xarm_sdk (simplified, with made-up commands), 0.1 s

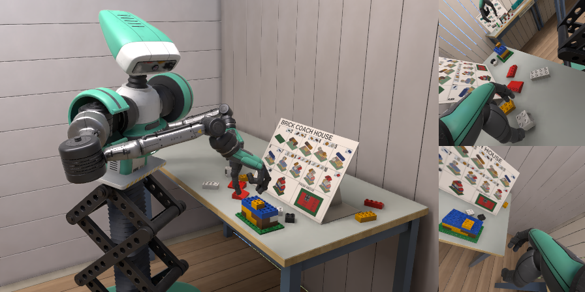R 519 -150 961, 0 1 -100, 79 61 1, 44, tips 15 17 124, 24 77 125, 6 77 125, -10 40 66, -22 39 60. L 234 389 836, 1 0 -100, -65 76 0, 66, tips 15 -6 125, 24 -87 126, 6 -87 125, -10 -40 66, -21 -39 59. Base. Camera 894 -1172 1426, -40 87 -30, 91 41 -1
right.set_servo_cartesian([519.1, -150.3, 961.3, 179.7, -0.2, 127.3])
right.set_gripper_position(393)
right.move_thumb(14.6, 17.3, 124.1)
right.move_index(24.1, 76.6, 125.5)
right.move_middle(6.0, 76.7, 125.4)
right.move_ring(-9.8, 40.2, 66.2)
right.move_little(-21.5, 39.1, 59.6)
left.set_servo_cartesian([234.1, 389.4, 836.2, -179.7, 0.2, -139.5])
left.set_gripper_position(587)
left.move_thumb(14.7, -6.0, 124.6)
left.move_index(24.3, -87.3, 125.8)
left.move_middle(6.2, -87.3, 125.3)
left.move_ring(-9.6, -40.5, 66.2)
left.move_little(-21.1, -38.9, 59.3)
base.move(0.0, 0.0, 0.0)

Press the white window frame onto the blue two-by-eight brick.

right.set_servo_cartesian([519.5, -150.0, 961.1, 179.7, -0.2, 127.4])
right.set_gripper_position(394)
right.move_thumb(14.5, 17.6, 124.0)
right.move_index(24.1, 76.7, 125.4)
right.move_ring(-9.9, 40.7, 65.4)
right.move_little(-21.1, 38.6, 59.4)
left.set_servo_cartesian([227.5, 395.7, 828.0, -180.2, 0.1, -138.0])
left.set_gripper_position(588)
left.move_thumb(14.8, -5.8, 124.5)
left.move_index(24.3, -87.5, 125.8)
left.move_middle(6.2, -87.2, 125.3)
left.move_little(-20.9, -38.8, 59.3)
base.move(0.0, -0.1, 0.0)
